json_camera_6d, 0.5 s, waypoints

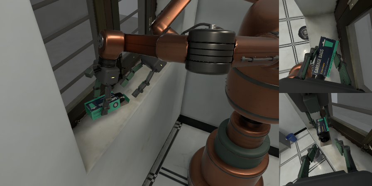R -38 -24 924, -65 76 1, -61 -52 60, 74. L -157 49 866, -22 84 49, -60 -52 61, 59. Camera 718, -1 -76 -65
{"right": {"position": [-0.038, -0.024, 0.924], "rotation": [-0.465, -0.386, -0.797, -0.606, -0.518, 0.604], "gripper": 0.074}, "left": {"position": [-0.157, 0.049, 0.866], "rotation": [-0.767, 0.164, -0.620, -0.603, -0.515, 0.610], "gripper": 0.059}}

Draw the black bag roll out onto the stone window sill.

{"right": {"position": [-0.040, -0.022, 0.923], "rotation": [-0.464, -0.386, -0.797, -0.606, -0.518, 0.604], "gripper": 0.073}, "left": {"position": [-0.156, 0.048, 0.868], "rotation": [-0.773, 0.188, -0.606, -0.603, -0.515, 0.609], "gripper": 0.057}}
